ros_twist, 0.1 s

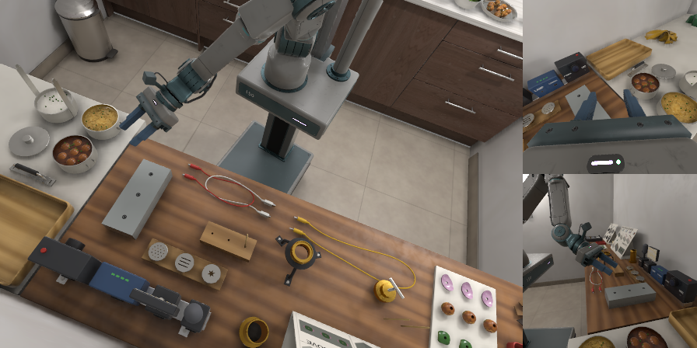R 574 -196 192, 82 -33 -47, -39 -92 -3, 50. Base. Camera 842 255 881, -46 -14 -88, -51 85 14

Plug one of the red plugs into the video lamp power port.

twist: {linear: {x: 0.027, y: 0.034, z: -0.077}, angular: {x: 0.03, y: 0.15, z: -0.59}}
gripper: {position: 0.050}
cmd_vel: {linear: {x: 0.000, y: 0.000}, angular: {z: 0.00}}
